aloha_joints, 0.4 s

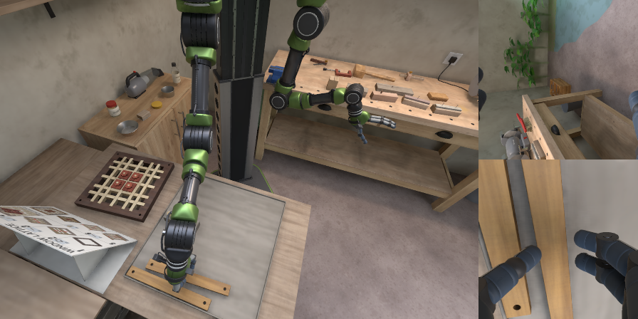R joints 22 36 56 -9 -61 -163, 665 -466 51, -11 8 -99, -80 59 14, 30, tips 0 -24 146, 12 23 147, -12 22 146. L joints 43 -14 132 0 -92 0, 402 520 188, 66 62 -42, -31 -28 -91, 126, tips 0 75 145, 12 -74 147, -12 -74 147. Torso joints 701. Base. Camera 915 -400 882, -61 25 -75, 34 94 4
[0.753, -0.250, 2.303, -0.001, -1.607, 0.000, 1.00, 0.000, 0.075, 0.145, 0.012, -0.074, 0.147, -0.012, -0.074, 0.147, 0.382, 0.625, 0.977, -0.157, -1.060, -2.846, 0.23, 0.000, -0.024, 0.146, 0.012, 0.023, 0.147, -0.012, 0.022, 0.146, 0.701, 0.000, 0.000, 0.000]

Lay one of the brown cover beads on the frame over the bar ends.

[0.752, -0.249, 2.302, -0.002, -1.608, 0.001, 1.00, 0.000, 0.075, 0.145, 0.012, -0.074, 0.147, -0.012, -0.074, 0.147, 0.370, 0.538, 1.102, -0.199, -0.992, -2.819, 0.23, 0.000, -0.024, 0.146, 0.012, 0.023, 0.146, -0.012, 0.023, 0.146, 0.701, 0.000, 0.000, 0.000]
